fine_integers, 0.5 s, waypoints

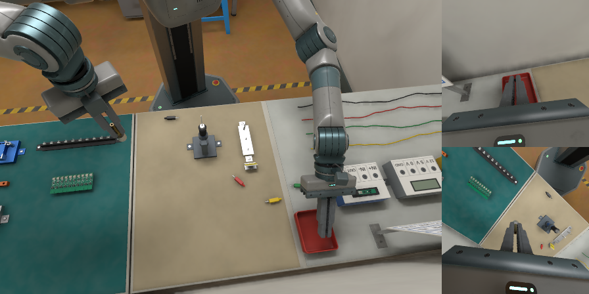R 491 -389 275, 0 0 -100, -13 99 0, 8. L 941 -23 76, 69 -32 -65, -42 -91 -1, 6. Base. Camera 856 -319 777, -36 22 -90, 50 87 1
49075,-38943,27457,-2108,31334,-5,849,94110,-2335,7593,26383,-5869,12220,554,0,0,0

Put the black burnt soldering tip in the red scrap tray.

49098,-38955,27443,-2106,31337,-6,0,94035,-2480,4566,26383,-5862,12212,36,-3,11,-2
